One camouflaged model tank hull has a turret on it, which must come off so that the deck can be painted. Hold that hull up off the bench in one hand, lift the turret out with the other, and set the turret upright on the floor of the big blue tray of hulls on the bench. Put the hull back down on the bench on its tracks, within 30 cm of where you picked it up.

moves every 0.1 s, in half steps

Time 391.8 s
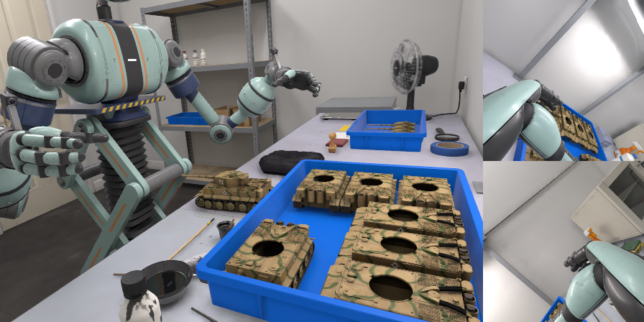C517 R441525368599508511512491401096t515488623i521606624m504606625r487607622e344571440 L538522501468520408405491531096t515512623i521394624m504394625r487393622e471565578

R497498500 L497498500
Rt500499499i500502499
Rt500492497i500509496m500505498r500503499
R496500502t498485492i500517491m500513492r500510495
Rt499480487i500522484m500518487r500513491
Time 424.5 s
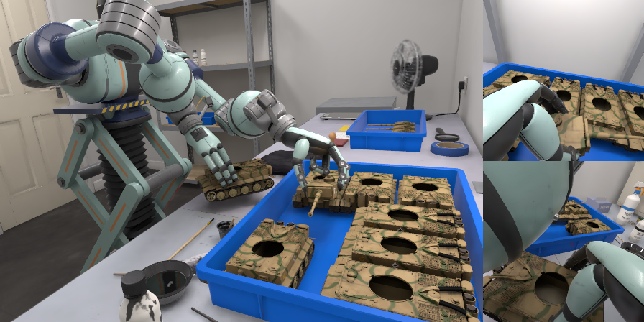C517 R485568452536592512532500405088t515495625i520598626m504598626r488598623e449483404 L535564404501579439400500498052t515486624i523420625m506418625r490457556e486542512

R494506498 L496512505509488501500e508472479
R492508497 L500520507512484501500e509466474
R492508497 L498530506509486501500e505470476
R492506497 L499538504507490500500e502474480
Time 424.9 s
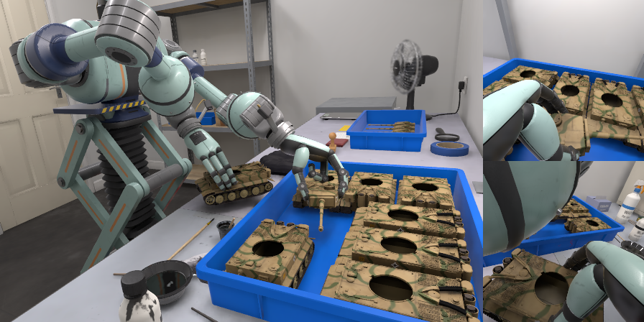C517 R484570451536592512532500405088t515495625i520598626m504598626r488598623e449484404 L536569404506583444401499489052t515486624i523420625m506418625r490457556e488538510

R494506498 L498550506e502482484
R496504499 L496554505e505482486
L496550505e502482487
R496498502 L499540504e500484483
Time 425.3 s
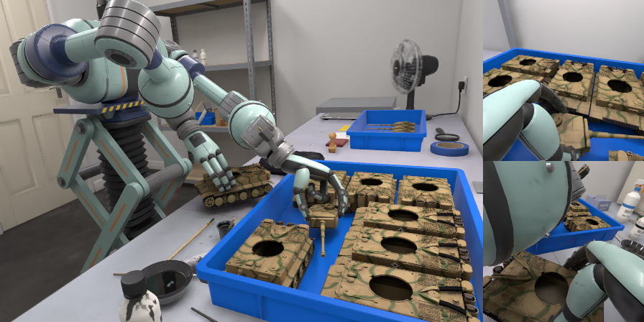C517 R484571451536592512532500405088t515495625i520598626m504598626r488598623e449485403 L536581404507584446401500488052t515486624i523420625m506418625r490457556e489536510

L498530503e496486482
R496498502 L496522505e496488482
L495512504e494488481
L496506505t501468493i499515498m501517497e496488482
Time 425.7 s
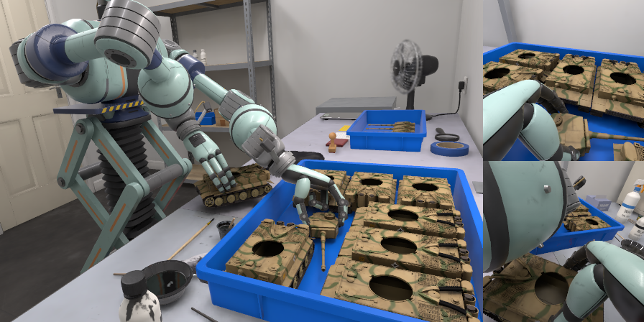C517 R484571451536592512532500405088t515495625i520598626m504598626r488598623e449485404 L536585404507584446401500488052t515486624i523420625m506418625r490457556e490534509

Lt500489499i500505500m500506500
L496500505t500501500i500499500m500500501
Lm499499500
Lt500499500i499499500
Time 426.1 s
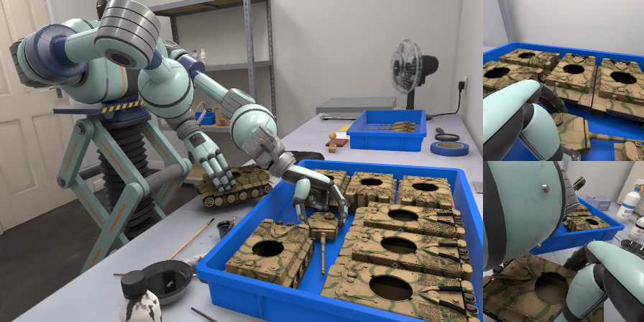C517 R484571451536592512532500405088t515495625i520598626m504598626r488598623e449485404 L536585405506584446401500488058t515490624i524419625m506416626r490457556e491533510

Lt500499500i499499500m500499500
Lt500501500i499497500m500497500
Lt500504500i500493500m501494500r500501503
Lt500509499i500490499m501491499r500501505
Lt500509500i501490500m500491500r500501505
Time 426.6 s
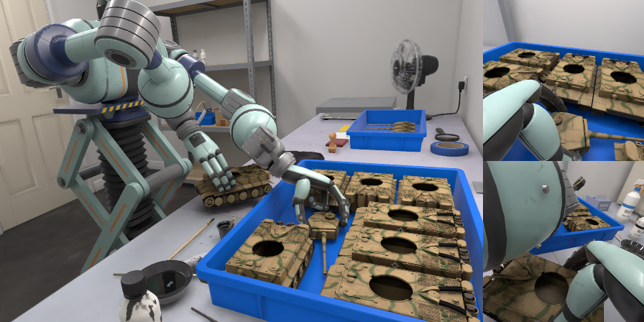C517 R484571451536592512532500405088t515495625i520598626m504598626r488598623e449485404 L536586405506584446401500488069t515494624i523411625m506410626r490458558e491534510

Lt500505500i501495500m500495500r500501506
Lt500501500i501500500m500499500r500501505
Lt500499500i500503500m500502499r500501504
Lm500503500r500501502
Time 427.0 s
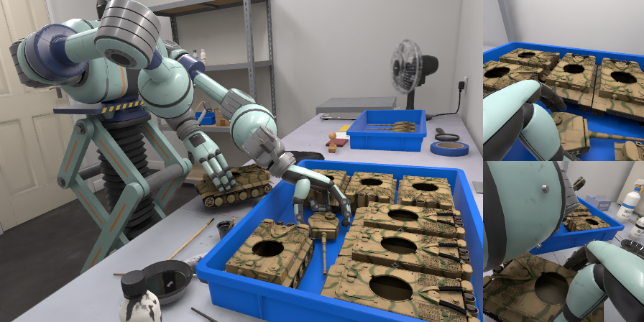C517 R484571451536592512532500405088t515495625i520598626m504598626r488598623e449485404 L536586405506584446401500488077t515499624i524408625m506406625r490459565e491534510

Lm500503500
hold
Rt500541500i501473501m500486499r500496501
L496496502
R499500502499500502500 L496490502
R499504502 L496478505t500501500i500499500m500499500e504482488
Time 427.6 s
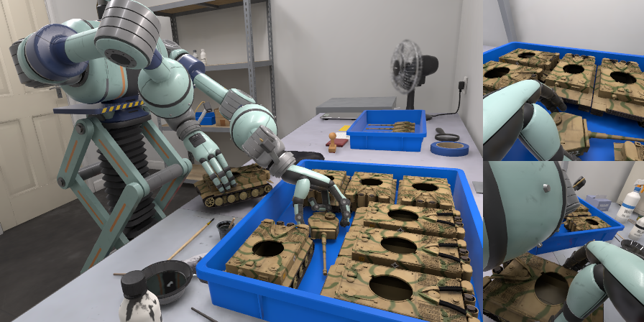C517 R484571451536593512532500405088t514495625i521597626m504598626r488599623e449485404 L536585404506584446401500488075t515498624i524409625m506408625r490460566e491533509

R499510504498500503500e500516497 L497462508e517464493
R501514506496500505500e498526496 L497444510e527452497
R500514503 L498428516t500501500i500498500m500498500e529454504
R499514502 L498420523i500499500m500499500e528462513
